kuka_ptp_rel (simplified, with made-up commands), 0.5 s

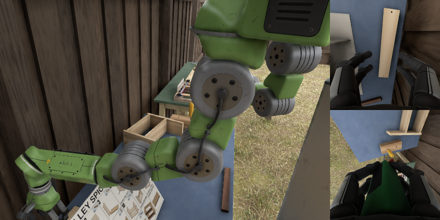R joints 29 10 65 59 120 148 72, 553 -459 432, 32 -18 -93, 90 35 24, 18, tips 20 -16 144, 18 18 145, -18 18 145, -18 -18 145. L joints 34 8 46 33 32 -103 -152, 494 473 117, 3 2 -100, 86 50 4, 59, tips 18 38 147, 18 -38 147, -18 -38 147, -18 38 147. Torso joints 847. Base. Camera -132 565 790, 64 -64 -43, -70 -71 3

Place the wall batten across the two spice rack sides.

R: PTP_REL {A1 0.08, A2 -0.12, A3 0.12, A4 0.06, A5 0.00, A6 0.07, A7 -0.10}
R: GRIP(2.9)
L: PTP_REL {A1 -0.78, A2 10.16, A3 -11.53, A4 -6.19, A5 -2.99, A6 7.01, A7 -6.28}
L: GRIP(59.6)
